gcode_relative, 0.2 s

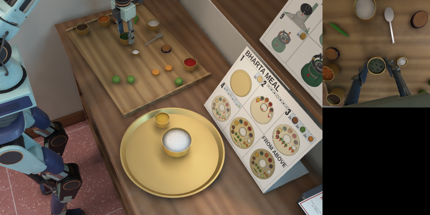R 554 216 49, -1 2 -100, 34 -94 -2, 56. Base. Camera 181 -1020 1151, 25 56 -79, 91 -41 -1

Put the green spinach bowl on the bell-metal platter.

G91 G1 X0.6 Y-11.0 Z18.6 A0.0 B0.0 C0.0 S49.8
